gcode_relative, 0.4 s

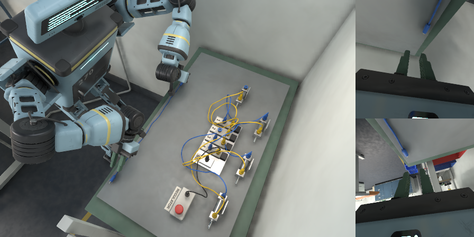R 439 -296 108, 0 -71 -71, 100 -4 5, 23. L 441 238 106, 0 70 -72, -100 -1 -2, 23. Base. Camera 798 -427 939, -27 44 -86, 87 49 -1

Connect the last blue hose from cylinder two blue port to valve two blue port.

T1 G91 G1 X-14.5 Y-18.0 Z-18.2 A-2.9 B1.8 C2.1 S23.4
T2 G91 G1 X-14.1 Y-3.3 Z-17.0 A3.3 B0.9 C-0.9 S23.4
